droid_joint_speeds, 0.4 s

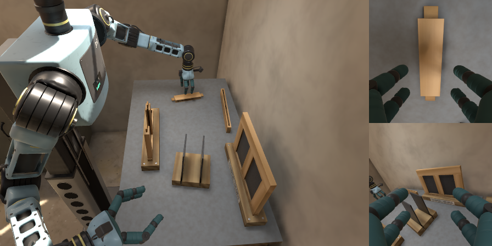R joints -37 -1 67 127 -64 90 -145, 268 -370 357, 80 58 -15, 52 -80 -30, 59, tips 19 -38 131, 19 38 131, -19 38 131, -19 -38 131. L joints 21 54 -33 72 60 -74 104, 445 460 81, 0 0 -100, 19 -98 0, 60, tips 18 38 130, 19 -38 131, -19 -38 131, -19 38 131. Torso joints 882. Base. Camera 324 -608 880, 8 70 -71, 100 -8 3

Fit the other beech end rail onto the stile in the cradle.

[0.00, 0.00, 0.00, 0.00, 0.00, 0.00, 0.00, 0.47, 0.000, 0.000, 0.000, 0.000, 0.000, 0.000, 0.000, 0.000, 0.000, 0.000, 0.000, 0.000, 0.05, -0.23, -0.06, -0.39, -0.10, 0.20, -0.14, 0.60, 0.000, -0.007, 0.003, 0.000, 0.004, 0.002, 0.000, 0.006, 0.002, 0.000, -0.004, 0.002, 0.000, 0.000, 0.000, 0.000]
